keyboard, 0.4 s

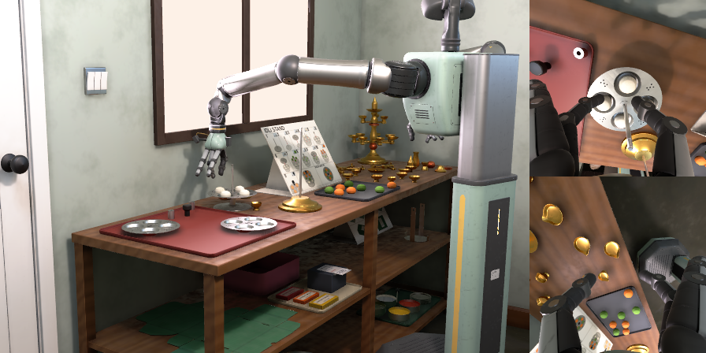R 676 334 2882, 0 100 -1, 60 -1 -80, 64, tips 0 -42 145, 23 99 132, 0 40 147, -23 99 132. L -171 403 2376, -2 100 1, 42 0 91, 40, tips 0 30 145, 23 -100 131, 0 -28 147, -23 -102 129. Base. Camera 532, 0 17 98, 100 0 0

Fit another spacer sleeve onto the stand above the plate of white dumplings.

R> a2 r1 s1 L> a2 f1 s1 x1 B -16 80 4.3
